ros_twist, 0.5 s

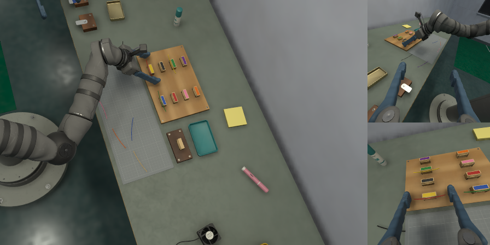R 695 -130 837, 69 -4 -73, -6 -100 0, 104. L 459 143 955, 23 -87 -44, -95 -29 7, 124. Camera 377 -705 1973, 28 26 -92, 90 -41 15

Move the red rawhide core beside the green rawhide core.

right_twist: {linear: {x: 0.000, y: -0.001, z: 0.009}, angular: {x: 0.00, y: 0.00, z: 0.00}}
right_gripper: {position: 0.086}
left_twist: {linear: {x: 0.000, y: 0.000, z: 0.000}, angular: {x: 0.00, y: 0.00, z: 0.00}}
left_gripper: {position: 0.124}
